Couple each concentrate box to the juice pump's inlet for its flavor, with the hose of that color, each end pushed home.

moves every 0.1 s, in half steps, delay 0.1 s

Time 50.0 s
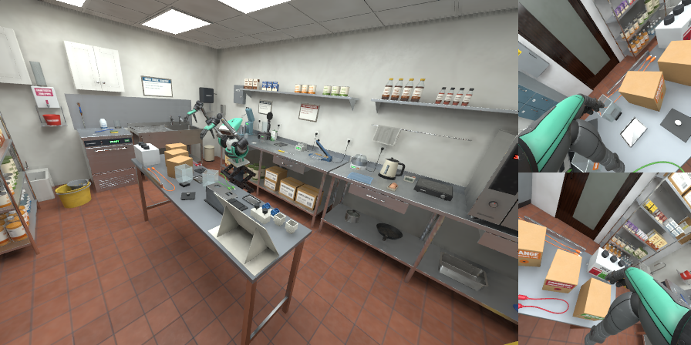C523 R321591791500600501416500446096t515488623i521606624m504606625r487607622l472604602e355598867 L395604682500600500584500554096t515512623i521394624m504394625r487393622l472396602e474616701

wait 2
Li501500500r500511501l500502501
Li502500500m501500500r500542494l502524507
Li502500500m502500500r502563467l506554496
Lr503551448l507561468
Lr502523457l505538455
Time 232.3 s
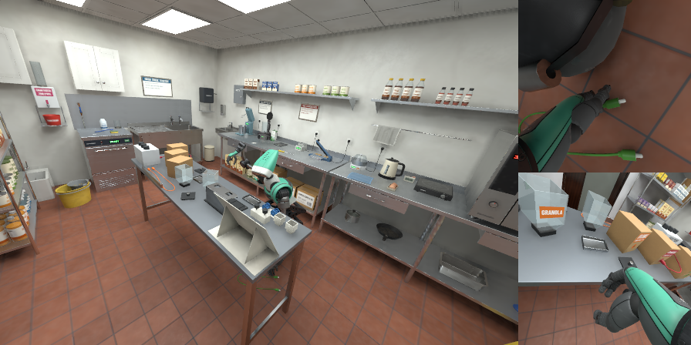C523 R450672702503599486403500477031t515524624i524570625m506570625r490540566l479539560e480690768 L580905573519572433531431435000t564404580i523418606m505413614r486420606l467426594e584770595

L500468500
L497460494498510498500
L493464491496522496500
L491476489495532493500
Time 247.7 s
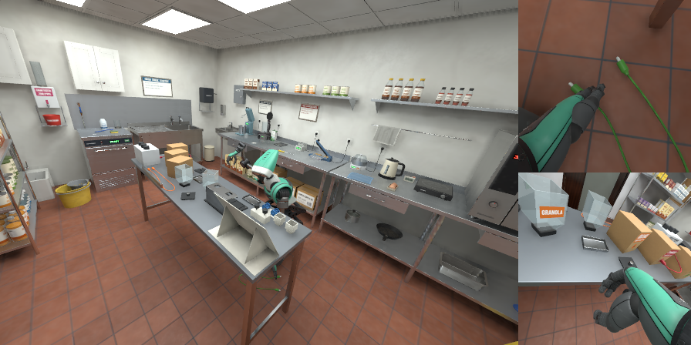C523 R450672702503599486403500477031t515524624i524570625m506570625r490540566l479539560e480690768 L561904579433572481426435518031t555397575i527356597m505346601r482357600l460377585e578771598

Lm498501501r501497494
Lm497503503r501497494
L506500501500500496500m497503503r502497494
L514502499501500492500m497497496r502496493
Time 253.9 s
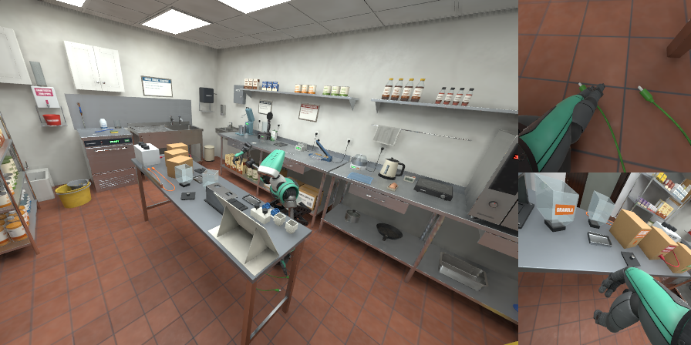C523 R465672704503599486403500477031t515524624i524570625m506570625r490540566l479539560e495690770 L585897581445582482416448518030t555396575i527356597m504346601r482355597l460377585e600764583

hold
Lt501500500m500499499
Lt504503502i502500499
Lt505505505i505499498m501499499r499499499l498499500
Lt511513509i507498497m501498498r497498497l495499499
Lt509510507i506498497m501498497r495498497l492499498
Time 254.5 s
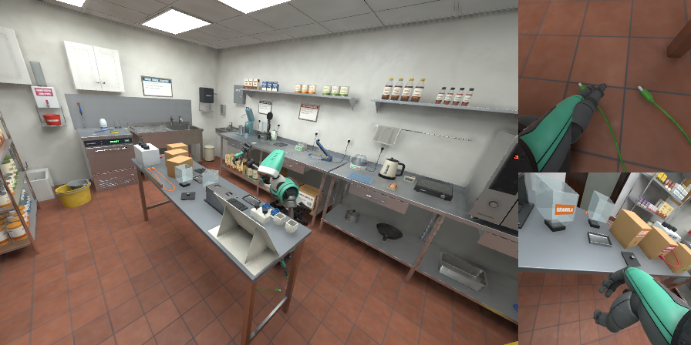C523 R465672704503599486403500477031t515524624i524570625m506570625r490540566l479539560e495690770 L585897581445582482416448518033t558399577i529356596m504345600r482355597l460377585e600764583

Lt508509506r496498497l493500498
Lt503505504
Lt500502502
Lt500502501l499499498
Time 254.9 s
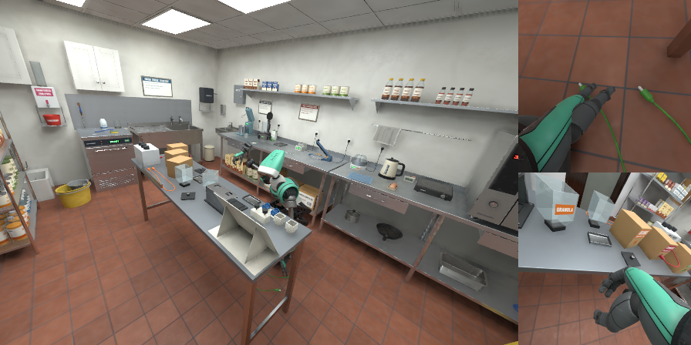C523 R465672704503599486403500477031t515524624i524570625m506570625r490540566l479539560e495690770 L585897581445582482416448518045t568410585i535354593m505345600r477352594l452377584e600764583

L504500500500500504500t501502500i500501501r500501501
L512504497501500512500t501501500i499502502m500499499r500502502l499500499
L519506496502500518500t499499500i499503505m500501501r500504505l500501500
L523508496502500520500t496497499i499506507m500503503r501506508l500501501
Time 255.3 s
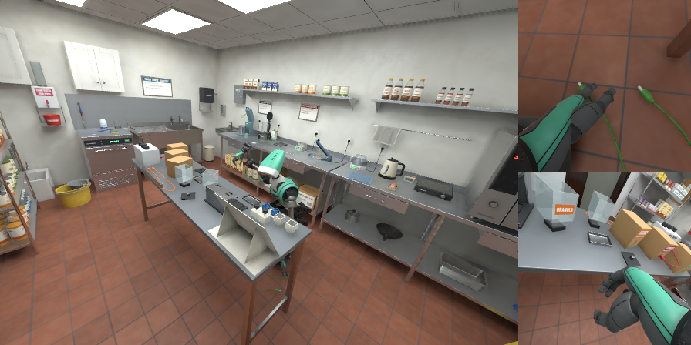C523 R465672704503599486403500477031t515524624i524570625m506570625r490540566l479539560e495690770 L586897581442580482418445518047t568412586i534355594m505345600r477353595l451378585e601764584

L520512498502502516500t495497499i499507508m500504504r501507508
L512522499t502502501i500499499m501500500r500499499
L502526500
L500524500t504503501
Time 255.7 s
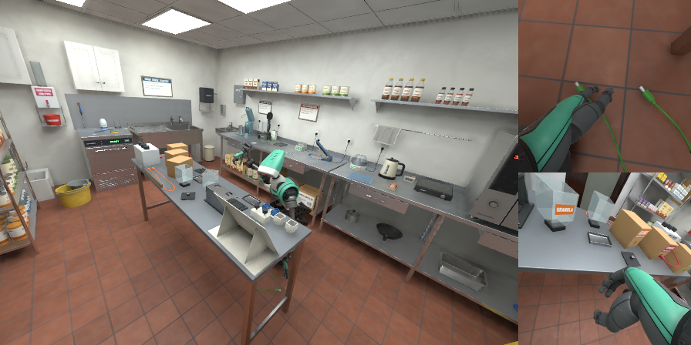C523 R465672704503599486403500477031t515524624i524570625m506570625r490540566l479539560e495690770 L589900581434573483425436517040t565409586i533361601m505348604r478359602l452381588e604766590

L502516500
L502510500
L502506500m499500500
L500504500
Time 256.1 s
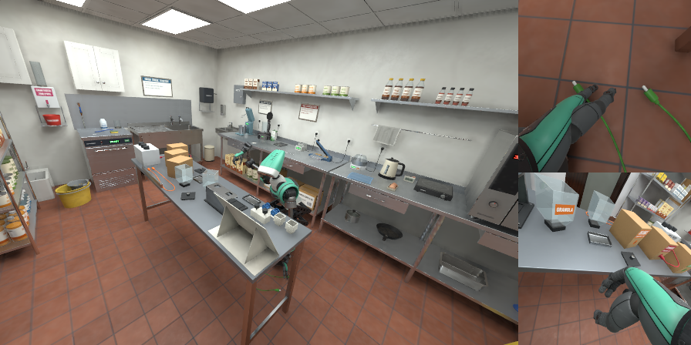C523 R465672704503599486403500477031t515524624i524570625m506570625r490540566l479539560e495690770 L589903581434573483425436518046t568412587i534357597m506347602r477355598l452381588e601770598

hold
hold
hold
Lt500499500
Lt498496497i498500500l500498497
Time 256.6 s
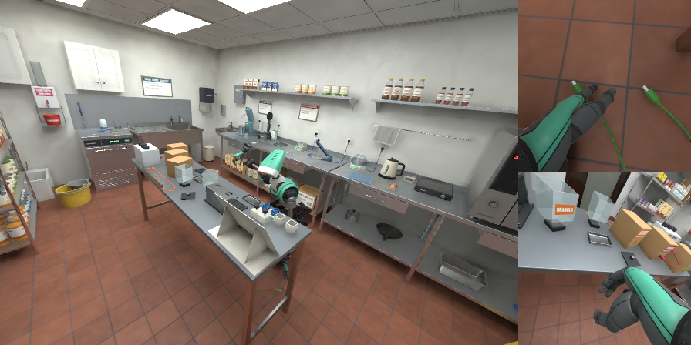C523 R465672704503599486403500477031t515524624i524570625m506570625r490540566l479539560e495690770 L589904581434573483425436517046t568412587i534357597m506347602r477355598l452381588e600770600

Lt497492492i496500500r502500500l501497497
Lt491488491i494500500m499500500r503500500l504497497
Lt493490491r504500500l506498499
Lt491492495m499499499l507498499
